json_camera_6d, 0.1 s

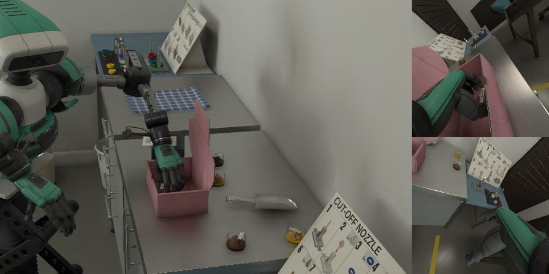R -376 205 1479, -4 90 43, 96 15 -25, 96, tips 15 -12 123, 21 106 124, 4 106 125, -13 107 122, -28 104 102. L -123 162 1881, 2 95 31, -40 -28 87, 48, tips 15 -14 124, 21 -76 125, 4 -77 125, -12 -71 122, -27 -73 109. Base. Camera 1851, 4 -90 -43
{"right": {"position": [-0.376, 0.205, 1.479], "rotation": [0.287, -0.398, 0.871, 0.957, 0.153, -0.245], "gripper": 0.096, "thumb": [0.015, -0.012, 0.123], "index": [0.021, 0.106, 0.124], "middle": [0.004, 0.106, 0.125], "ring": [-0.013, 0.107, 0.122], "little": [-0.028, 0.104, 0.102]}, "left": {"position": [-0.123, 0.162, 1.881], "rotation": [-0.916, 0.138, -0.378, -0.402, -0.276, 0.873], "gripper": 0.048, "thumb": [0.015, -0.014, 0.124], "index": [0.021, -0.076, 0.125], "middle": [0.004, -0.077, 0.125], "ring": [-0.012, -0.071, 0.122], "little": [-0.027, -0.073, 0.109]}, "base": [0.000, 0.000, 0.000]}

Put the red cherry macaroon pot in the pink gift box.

{"right": {"position": [-0.376, 0.205, 1.478], "rotation": [0.287, -0.398, 0.871, 0.957, 0.153, -0.245], "gripper": 0.096, "thumb": [0.015, -0.012, 0.123], "index": [0.021, 0.106, 0.124], "middle": [0.004, 0.106, 0.125], "ring": [-0.013, 0.107, 0.122], "little": [-0.028, 0.104, 0.102]}, "left": {"position": [-0.123, 0.162, 1.881], "rotation": [-0.915, 0.140, -0.378, -0.403, -0.273, 0.874], "gripper": 0.033, "thumb": [0.016, -0.022, 0.123], "index": [0.021, -0.071, 0.124], "middle": [0.004, -0.074, 0.124], "ring": [-0.012, -0.071, 0.122], "little": [-0.027, -0.073, 0.109]}, "base": [0.000, 0.000, 0.000]}
